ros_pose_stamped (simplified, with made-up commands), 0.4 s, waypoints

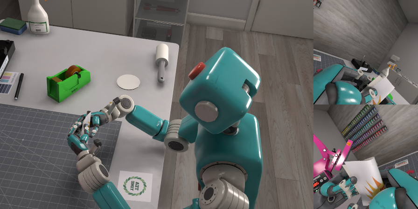R 419 -67 159, 0 100 0, 100 0 9, 30, tips 10 12 82, 14 52 83, 2 50 83, -8 51 80, -19 53 72. L 421 -71 183, -9 -100 -1, -99 10 -8, 0, tips 11 -27 81, 16 -36 82, 4 -36 82, -7 -26 39, -14 -25 36. Camera 206 612 947, 3 -73 -69, -99 -12 9
right_pose: {position: {x: 0.4194, y: -0.0675, z: 0.1586}, orientation: {x: -0.477, y: -0.522, z: -0.523, w: 0.476}}
right_gripper: {position: 0.0297}
right_thumb: {thumb_x: 0.0098, thumb_y: 0.0117, thumb_z: 0.0825}
right_index: {index_x: 0.0140, index_y: 0.0525, index_z: 0.0831}
right_middle: {middle_x: 0.0024, middle_y: 0.0500, middle_z: 0.0830}
right_ring: {ring_x: -0.0080, ring_y: 0.0506, ring_z: 0.0803}
right_little: {little_x: -0.0185, little_y: 0.0529, little_z: 0.0722}
left_pose: {position: {x: 0.4208, y: -0.0712, z: 0.1829}, orientation: {x: 0.457, y: -0.545, z: 0.493, w: 0.501}}
left_gripper: {position: 0.0000}
left_thumb: {thumb_x: 0.0106, thumb_y: -0.0273, thumb_z: 0.0811}
left_index: {index_x: 0.0156, index_y: -0.0361, index_z: 0.0824}
left_middle: {middle_x: 0.0038, middle_y: -0.0365, middle_z: 0.0816}
left_ring: {ring_x: -0.0066, ring_y: -0.0258, ring_z: 0.0394}
left_little: {little_x: -0.0141, little_y: -0.0255, little_z: 0.0360}

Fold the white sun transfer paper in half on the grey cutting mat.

right_pose: {position: {x: 0.4207, y: -0.1261, z: 0.1558}, orientation: {x: -0.489, y: -0.587, z: -0.477, w: 0.434}}
right_gripper: {position: 0.0619}
right_thumb: {thumb_x: 0.0098, thumb_y: -0.0059, thumb_z: 0.0813}
right_index: {index_x: 0.0140, index_y: 0.0664, index_z: 0.0830}
right_middle: {middle_x: 0.0024, middle_y: 0.0669, middle_z: 0.0831}
right_ring: {ring_x: -0.0081, ring_y: 0.0667, ring_z: 0.0801}
right_little: {little_x: -0.0181, little_y: 0.0666, little_z: 0.0693}
left_pose: {position: {x: 0.4206, y: -0.0738, z: 0.1788}, orientation: {x: 0.452, y: -0.559, z: 0.492, w: 0.491}}
left_thumb: {thumb_x: 0.0096, thumb_y: -0.0271, thumb_z: 0.0811}
left_index: {index_x: 0.0156, index_y: -0.0351, index_z: 0.0824}
left_middle: {middle_x: 0.0038, middle_y: -0.0357, middle_z: 0.0820}
left_ring: {ring_x: -0.0065, ring_y: -0.0272, ring_z: 0.0401}
left_little: {little_x: -0.0141, little_y: -0.0262, little_z: 0.0366}
